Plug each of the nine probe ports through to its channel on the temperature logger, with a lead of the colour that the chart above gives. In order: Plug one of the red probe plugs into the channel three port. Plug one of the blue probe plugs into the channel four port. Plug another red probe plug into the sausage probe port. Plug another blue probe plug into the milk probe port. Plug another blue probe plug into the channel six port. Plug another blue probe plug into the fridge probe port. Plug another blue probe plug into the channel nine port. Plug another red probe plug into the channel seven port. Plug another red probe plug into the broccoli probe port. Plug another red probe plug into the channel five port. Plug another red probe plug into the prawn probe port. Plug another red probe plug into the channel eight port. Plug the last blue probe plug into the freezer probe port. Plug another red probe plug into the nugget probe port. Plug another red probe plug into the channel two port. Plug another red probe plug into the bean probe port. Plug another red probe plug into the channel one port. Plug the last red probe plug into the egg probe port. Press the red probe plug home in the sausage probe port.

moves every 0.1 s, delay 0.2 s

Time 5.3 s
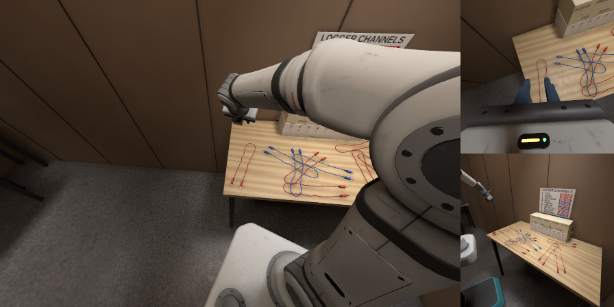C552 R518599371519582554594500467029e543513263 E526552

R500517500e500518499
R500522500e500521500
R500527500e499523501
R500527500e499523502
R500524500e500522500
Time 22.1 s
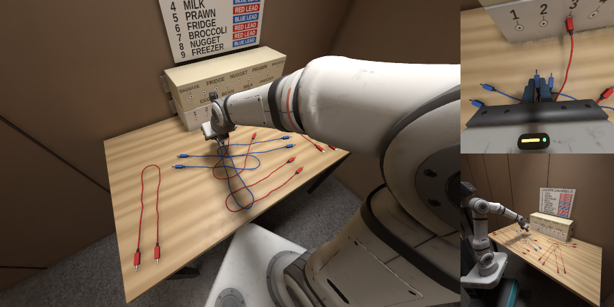C552 R489606358475585546588500548011e544513259 E526552

R549500539503497502500
R537515544503498501500
R521522549503498500500
R502520547
R490513540
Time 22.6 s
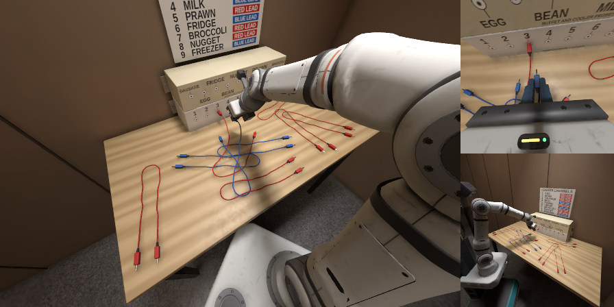C552 R510599375470583548585501552011e547513264 E526552

R486507528
R489504518
R495501508
hold
R499500500
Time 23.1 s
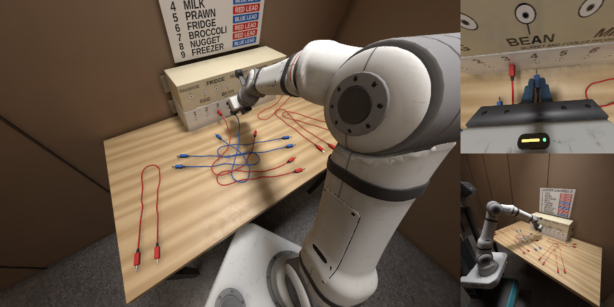C552 R507606393470582549585500553011e544519281 E526552

hold
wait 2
R500499500
R499499501
R499499502500499500500
R498500503499499500500
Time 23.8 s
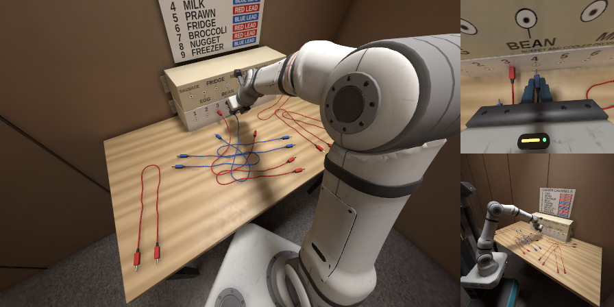C552 R507606394470582549585500553011e543519282 E526552

R498499503
R497500504
R497500504
R497500505
R497499505
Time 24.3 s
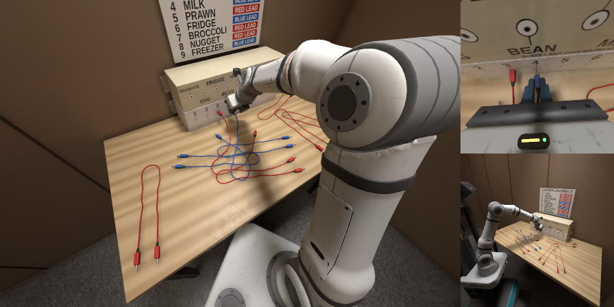C552 R506606395470582548585500553011e543520284 E526552

R497500505
R496500506501500501500
R495500507
R495500507
R495500508502500501500
